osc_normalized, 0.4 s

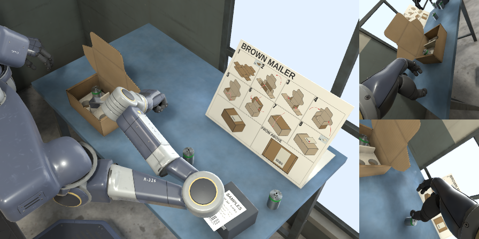R 405 -103 978, 24 -11 -97, 84 51 15, 58, tips 15 10 124, 24 83 125, 6 83 125, -10 40 66, -21 39 60. L 297 398 925, 25 -2 -97, -63 75 -18, 45, tips 15 -17 125, 24 -77 125, 6 -77 126, -10 -40 66, -21 -39 60. Base. Camera -82 -747 1864, 45 49 -75, 73 -68 0

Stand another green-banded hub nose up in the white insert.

[0.112, -0.716, -0.078, -0.022, -0.019, -0.155, -0.21, 0.000, 0.000, 0.000, 0.000, 0.000, 0.000, 0.000, 0.000, 0.000, 0.000, 0.000, 0.000, 0.000, 0.000, 0.000, 0.000, -0.002, 0.001, 0.000, 0.000, 0.000, 0.05, 0.000, 0.000, 0.000, 0.000, 0.000, 0.000, 0.000, 0.000, 0.000, 0.000, 0.000, 0.000, 0.000, 0.000, 0.000, 0.000, 0.000, 0.000]
